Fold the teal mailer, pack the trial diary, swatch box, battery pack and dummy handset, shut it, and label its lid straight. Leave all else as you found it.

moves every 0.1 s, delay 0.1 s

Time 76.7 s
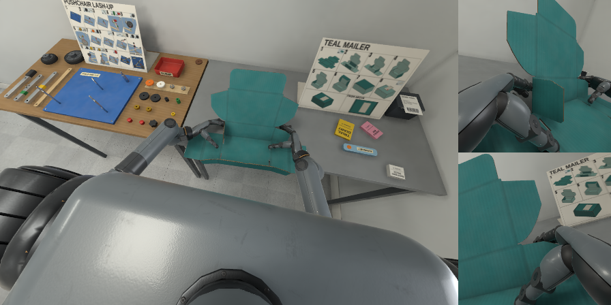C566 R553656345432550553549479584096t516489622i529604624m506605625r482604621e565619212 L488660347581553476458525413096t525509623i529390622m506393625r482393621e405611263 E512566

hold
hold
Li500502501m500503500
Li499505502m500508500
hold
hold
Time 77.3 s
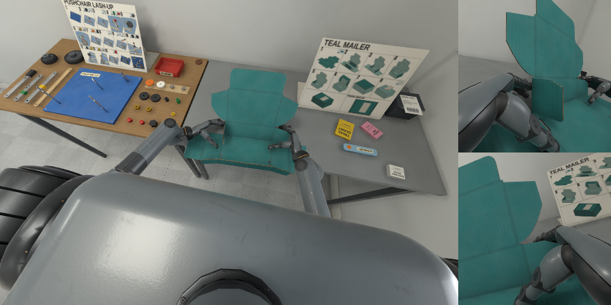C566 R553656344432550553549479584096t517489622i529604624m506605625r482604621e565619212 L488660347581553476458525413096t525509623i530390622m506396625r482393621e405611263 E512566

hold
hold
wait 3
R513497499t500507502i499492501m500495500r500495500 L503507496504502500500
R526495497t500513502i499487501m500490500r501489500 L504507496505504499500
R531494496t500512501i499488500m500489500r501489500 L504507496505504499500
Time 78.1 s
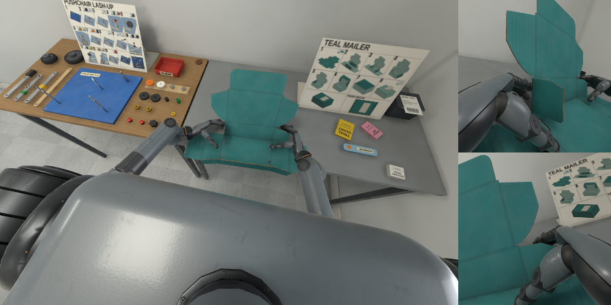C566 R557655344432550553550479584091t517493623i528599625m506602625r483601621e567618211 L489660347581553475456526414096t525508624i529391622m506401625r482393621e406611263 E512566

R531493496i499490500m500489500r501489500 L504506497505504499500
R530493497t500486497i499490500m500489500r501488500 L504506497505505499500
R528495498500500502500t500481495i499490500m500488500r501488500 L504506497506505499500
R525498502499500506500t500489498i500497500m500494500r500495500e523491505 L503506497505505499500
R521500506499500510500t500504501i500497500m500495500r500496500e515496510 L503507497505504499500
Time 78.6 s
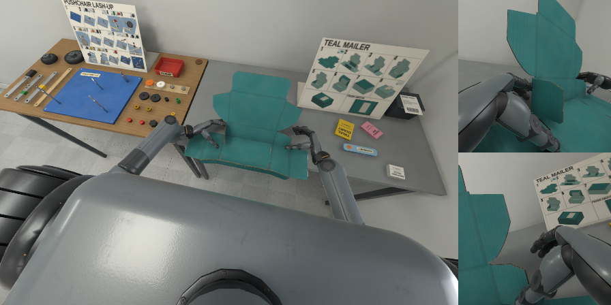C566 R572652342431549553550480584079t517487622i527581625m506583625r484582621e582613210 L490660346580553470450529418095t526507624i529392623m506401625r482393621e407611266 E512566

R516502509499500513500t500513502m500497500 L503507498505504500500
R512503511500501514500t500514501 L502507497504503500500
R510504511500501514500t500506501r500498500 L502506497504503499500
R509504511499500514500t500506501i500495499m500497499r500499500 L502506497504503499500
R510505512499500514500r500496500 L502506497505504499500
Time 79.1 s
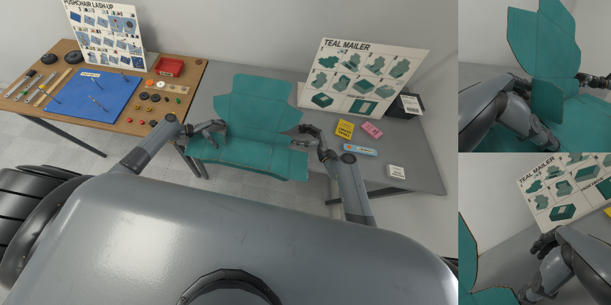C566 R580653347421531553554493584063t516500624i526579625m506580625r485579621e584614217 L490659346578553467446531422094t526507624i529392623m506401625r482393621e408611268 E512566

R510505510499501513500t500505500r500501500 L502506498
R506503506500501508500t500497499i500503500m500501500r500501500 L502507498504502500500
R501501503500500503500t500501499
Rt500507499
Rt500511500
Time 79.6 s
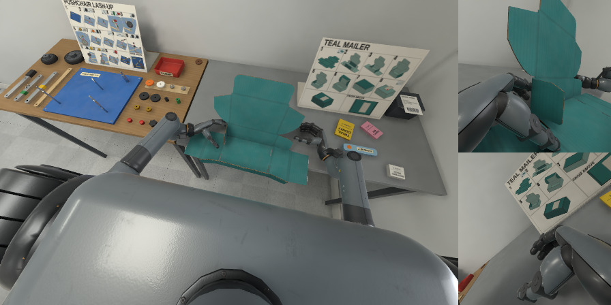C566 R582653350417518553554502584058t517504624i526578624m506578624r485579621e582616224 L491659346577553465444532424093t526506624i529392623m506401625r482393621e408612269 E512566

Rt500506500i500497500m500499500
R501500499t501514499i499491499m500496499
R505495484t501508500i500496500m500500501r500503500
R511489465t500494501i501511502m500511501r499511500
R512486454501498496500t499479501i502523501m500519501r499516500
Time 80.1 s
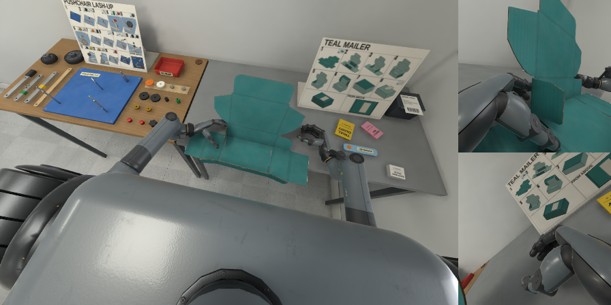C566 R584652345417519553554502584040t517519624i526573624m506577624r484581621e582615221 L491659345577553465444532424094t527507624i529392623m506401625r482393621e408612268 E512566

R510485453503496490500t500480500i502520500m500517500r499514500
R504487461504492483500e504486466
R497490472506488476500t500495499e507487477
R493492479507486471500e507488483
R493493482507486470500e506489485
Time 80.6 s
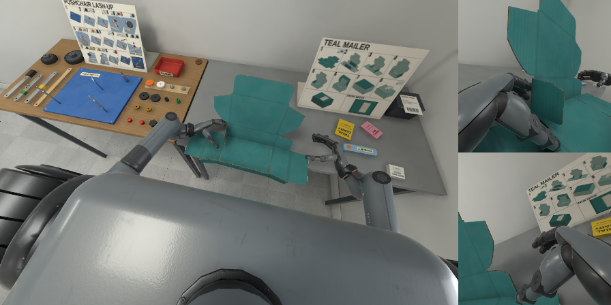C566 R586646324420540545540481589083t517497624i528596625m506597625r483597621e584609202 L491659346577553465444532424093t527506624i529392623m506401625r482393621e408612269 E512566

R492493482507487471500e506488484
R491493482508487471500
R491494481508486471500
R491494481507486471500
R490494482506487471500
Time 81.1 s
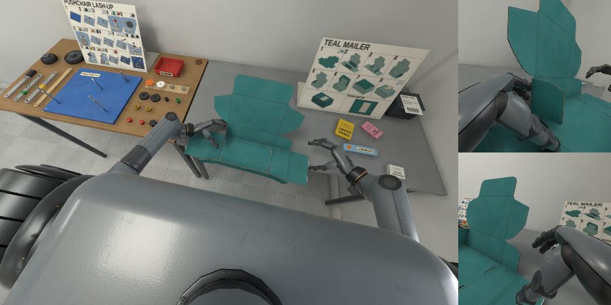C566 R582643313444575536499457590083t517497624i528596625m506597625r483597621e586602193 L491659346577553465444532424093t527506624i529392623m506401625r482393621e408612269 E512566

R489495483506487471500
R484496488505484472500
R477497495502482474500
R467499508497480478500
R459500521492479483500
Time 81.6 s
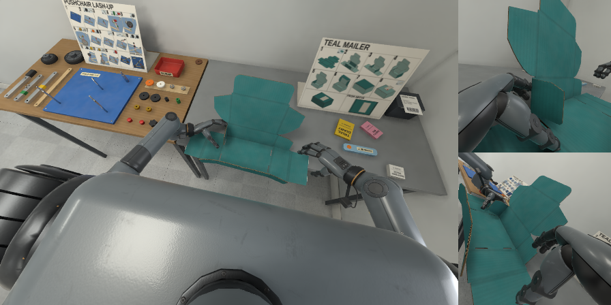C566 R574641307478593530452463579083t517496624i528596625m506597625r483597621e590593186 L491659346577553465444532424093t527506624i529392623m506401625r482393621e408612269 E512566

R456501529489479487500
R456502531488480488500e521519572
R456503530488481489500e511519576
R455505528490481490500e502515576
R454510524493482493500e493513566
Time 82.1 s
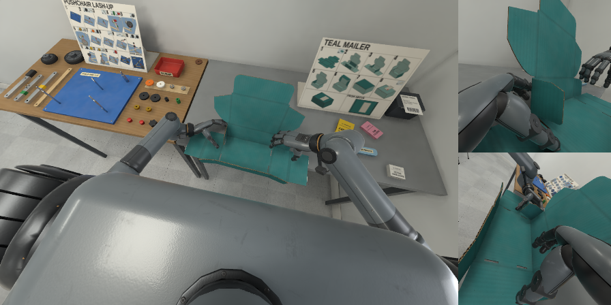C566 R550643321495600505419493559083t517496624i528596625m506597625r483597621e603601218 L491659346577553465444532424093t527506624i529392623m506401625r482393621e408612269 E512566

R454515520496484497500
R455519517499485499500
R456521515500485500500
R465525511501488501500
R478529507501493501500
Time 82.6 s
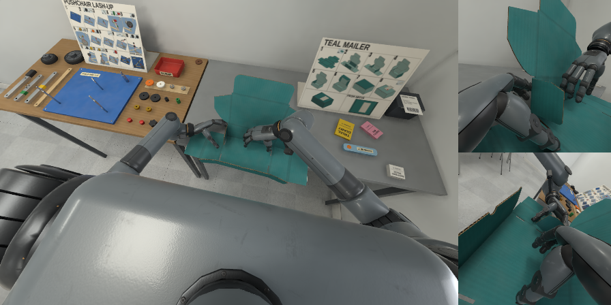C566 R526653330501600499405501532083t517496624i528596625m506597625r483597621e595607247 L491659346577553465444532424093t527506624i529392623m506401625r482393621e408611269 E512566

R490527503
R497521501
R500514500
R502512500499500499500m500503501
hold
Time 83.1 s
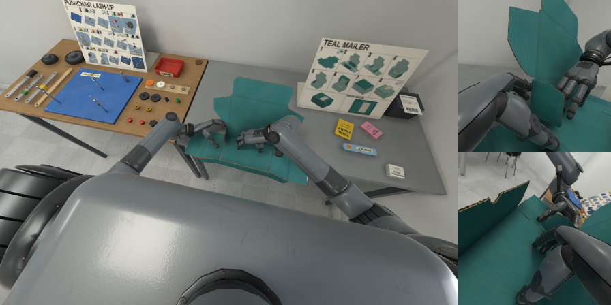C566 R522661332499600502404499528083t517496624i528596625m506594623r483597621e591609251 L491659346577553465444532424092t526505624i529393623m506401625r482393621e408612270 E512566

Rm500504502
Rm500505502 L500507499t490503499
Rm500506502 L501505499500499501500t496501500
Ri500501499 L501502498496497502500t500501500i500499500
Rt499501500m500507502 L501499498494495503500t501502499i500499499m500499500r500499499
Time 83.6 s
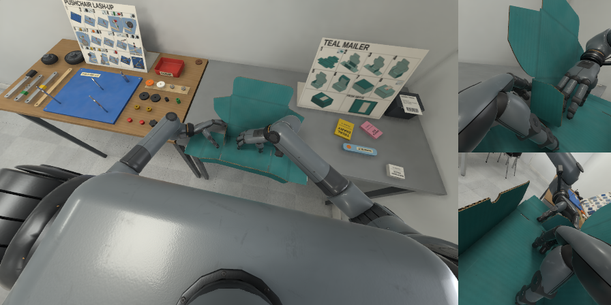C566 R522661332499600502404498528083t517496624i528596625m506594624r483597621e591609251 L491659346577554465444529423092t525505625i529392623m506401625r482393621e408611269 E512566

Ri500501500m500508502 L502496499493495503500t502503499i500499499m500497500r500497499
L502494499492495503500t501502499i500498498m500496500r500496498
Rm500509502 L501495499492495503500t500502500r500498499
R503512503498500498500t499501500i500499500m500510502 L502496500495494502500i501495497r500501500
R503512506498499498500 L504498502498493499500i501494496r500503502e495497494
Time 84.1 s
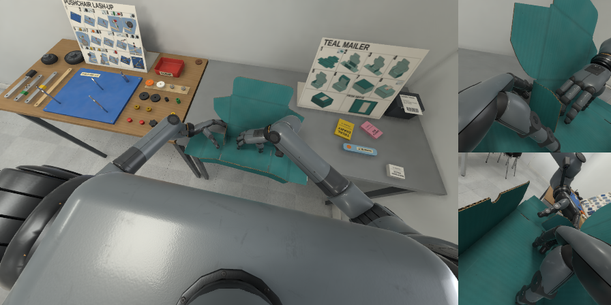C566 R522661332498600502404498527083t517496624i528597625m506594624r483597621e591609251 L491657344577554465451514414096t526509623i529392623m506397625r482389620e402608267 E512566

R504512510m500511501 L504501503499492498500i501494495r500504502e498500492
R504512512498499497500t498502500m500511501 L504502504499491498500i501494495
R504512511 L505502504500491498500i500497495
R505512510498500497500 L505501504500491498500
R506512509m500503501 L506501503500491498500i500500499
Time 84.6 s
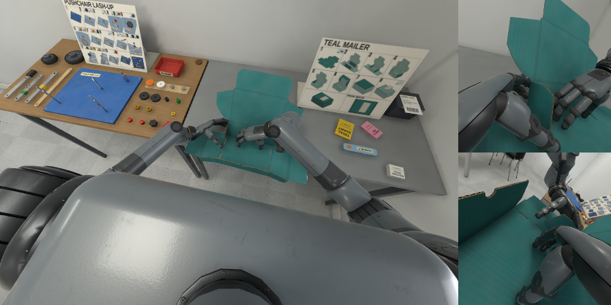C566 R522661336498600502403498524087t517496623i528596625m506602625r483597621e590608255 L493656346583551477465514407096t526509623i530385617m506397625r482393622e402608263 E512566

R506512510498500497500t498502500m500501501 L506501503501491498500i500504502
R506512510m500500501 L506502503501491498500i499505503
R506512509498500498500m500498501 L506502503501491498500i499506504
R507512509t498502501m500497501 L507503502501491498500i499506504
R507512510498500497500t497503501m500496501r500501500 L507503502501492498500i499505504
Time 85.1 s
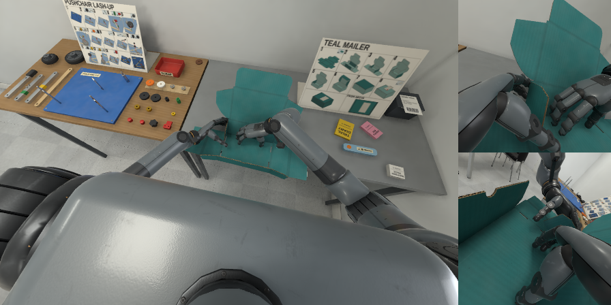C566 R523661340498600501402498522087t518496623i528596625m506603625r483597621e590608259 L496656348588548492483516403096t526509623i530386618m506397625r482394622e403610258 E512566

R507512509m500495501 L506503502500495499500
Rt499505501i500499501m500500501 L504503501500498500500i499507504
Rt500511502i500495501m500498501r500501500
Rt501517502i499491501m500496501 L503503500i499509504
Rt501525501i499488501m500493501 Li499509504
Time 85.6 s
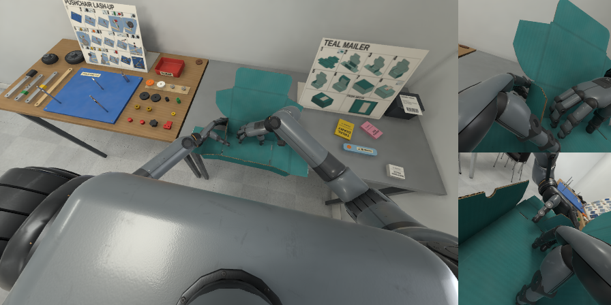C566 R523661341498600501402498520085t517496624i528594626m506602624r483596621e589607261 L497656348589546500491517402096t526509623i530385619m506397625r482394622e406611255 E512566

R505512504t501526501i499489501m500492501 Li499509504
R505512505t501523500 L505504499501502500500i499509504
R506513507499502499500t501517500i500493500m500494500 L507504498503503500500i499510504
R506513509499501499500t501509500i500496500m500496500 L508504497504503501500
R506513509499500499500t500503500i501500500 L510504496505504501500i499511504
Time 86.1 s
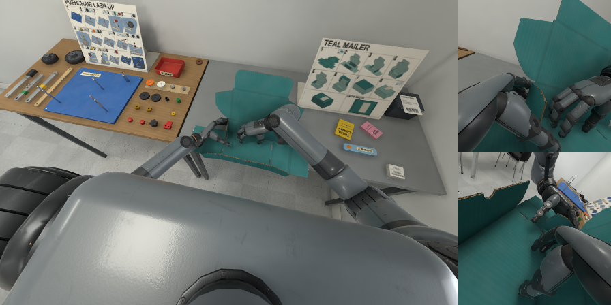C566 R524661342500600500402500519069t517507625i527589626m506598625r483594621e589606262 L498656348589545501490521403096t526509623i530387620m506397625r482394622e406611255 E512566

R506513508t500499500i500502500 L510504496504504500500e504502500
Rt499497500i500504500 Li499512504e501500501
Rt498495499i501505499m500501500
Rt498494499i501506499 Li499513504
Rt498493499i501507499m500502500 L507503497
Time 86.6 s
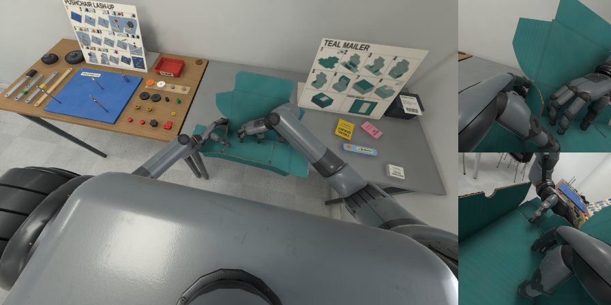C566 R524661343500600500402500518069t519507625i527589626m506596624r483592621e589606263 L499656348590544502490525404096t526509623i530387620m506397625r482394622e407612255 E512566

R505513505t499493499m500501500 L507505497502504502500i499513504
L506507496505504502500
Rt499493500i500501500 L506509496506505501500
Rm500503501 L507511496506505501500i499513505
Ri500501500 L507513496505505501500i498515506
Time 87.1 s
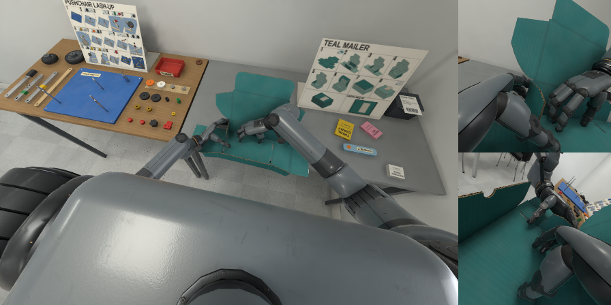C566 R524661343500600501402500518074t518504625i528595625m506594624r484590621e589606263 L499658348590544503488531406096t526509623i530386619m506397625r482394622e411614253 E512566

Rt499493499 L507515495503504500500
L507517496i498519507
L507518496501503501500i498521508
L507517495502503502500i498521507
L507515495i498521507
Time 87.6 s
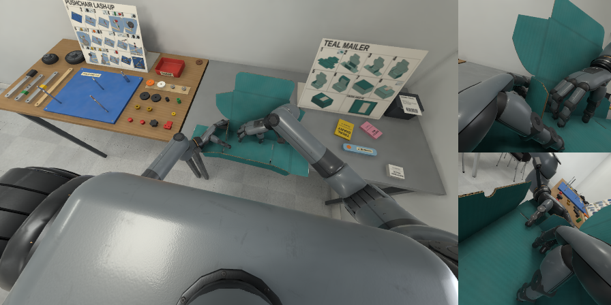C566 R524661343500600502402499518078t517500625i528596625m506595624r484591622e589606264 L499661348591542503487536407096t534508623i530385619m506397625r482394622e418617252 E512566

Lt492502500i498521507
Lt491503500i498521507
Rt500499499i500497500r500501500 Lt489504500i498522507
R505509504498501499500t500511500i499490500m500500501r500498499 Lt487504500
R502503503499501500500t501525499i499483500m500496501 Lt486504499i498523507
R501489499t502538496i498477500m500492501r500499500 Lt485504499
